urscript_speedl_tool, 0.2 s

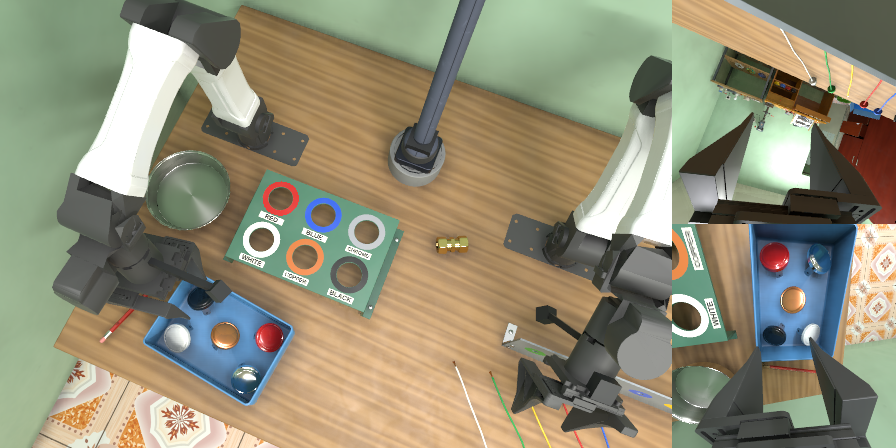R -216 835 147, 10 98 -19, -27 -16 -95, 63. L 290 815 -23, -36 50 -78, 93 18 -32, 75. Camera 950, 0 95 30, 100 0 0

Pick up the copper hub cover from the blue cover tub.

speedl(in_tool([0.058, 0.041, 0.024, 0.16, -0.30, -0.56]), a=5) # right
rq_move(40) # right
speedl(in_tool([0.000, 0.000, 0.000, 0.00, 0.00, 0.00]), a=5) # left
rq_move(0) # left
